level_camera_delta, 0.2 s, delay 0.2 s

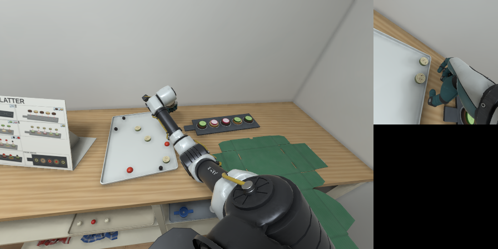R -94 532 664, 0 100 0, -1 0 100, 34, tips 15 13 110, 16 81 111, 6 44 74, -10 40 66, -21 39 59. Base. Head -46 40. Camera 586, 2 67 74, 100 -3 0

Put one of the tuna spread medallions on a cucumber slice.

R468517492500493500500t500500500m500500500r500500500l500500500
